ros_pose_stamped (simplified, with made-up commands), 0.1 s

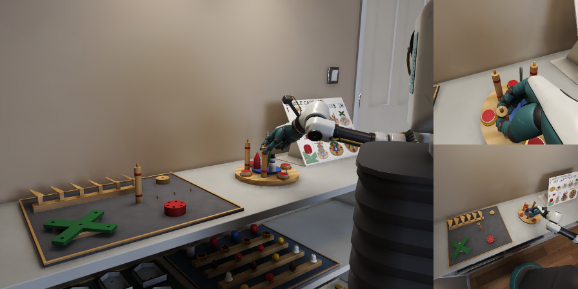R 476 -395 941, 60 29 -74, 44 -90 0, 11, tips 15 34 124, 24 60 125, 5 60 125, -10 40 62, -21 39 56. Base. Camera 128 765 1205, 41 -89 -20, -91 -42 0
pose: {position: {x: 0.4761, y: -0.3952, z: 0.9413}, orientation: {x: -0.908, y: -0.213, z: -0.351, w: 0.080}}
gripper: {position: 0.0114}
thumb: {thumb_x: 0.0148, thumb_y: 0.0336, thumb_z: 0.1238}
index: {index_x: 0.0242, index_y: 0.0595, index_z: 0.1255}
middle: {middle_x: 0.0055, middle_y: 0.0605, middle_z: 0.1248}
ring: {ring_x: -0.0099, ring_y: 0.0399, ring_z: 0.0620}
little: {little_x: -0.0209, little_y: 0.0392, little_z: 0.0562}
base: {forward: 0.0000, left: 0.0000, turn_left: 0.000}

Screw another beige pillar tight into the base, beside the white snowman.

pose: {position: {x: 0.4752, y: -0.3941, z: 0.9420}, orientation: {x: -0.922, y: -0.141, z: -0.356, w: 0.052}}
gripper: {position: 0.0006}
thumb: {thumb_x: 0.0182, thumb_y: 0.0623, thumb_z: 0.1111}
index: {index_x: 0.0209, index_y: 0.0420, index_z: 0.1187}
middle: {middle_x: 0.0051, middle_y: 0.0465, middle_z: 0.1184}
ring: {ring_x: -0.0099, ring_y: 0.0399, ring_z: 0.0591}
little: {little_x: -0.0209, little_y: 0.0392, little_z: 0.0542}
base: {forward: -0.0001, left: 0.0000, turn_left: 0.000}
